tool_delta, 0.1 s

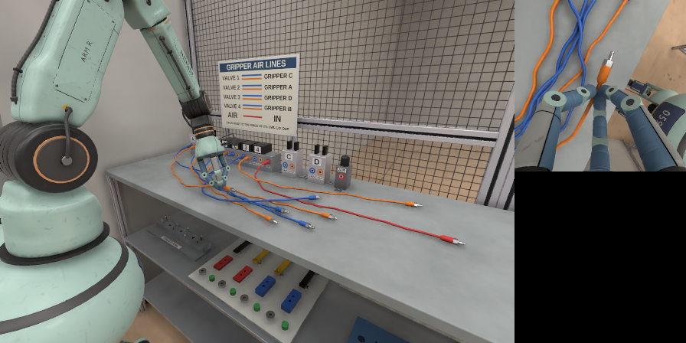R -126 294 698, 24 93 -26, -64 -5 -77, 1, tips 0 -15 147, 7 1 149, -3 1 148. Base. Camera 366, -1 34 94, 100 2 0

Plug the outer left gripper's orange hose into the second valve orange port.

R482476472507504481510t500515493i477489484m520489486 B500500500
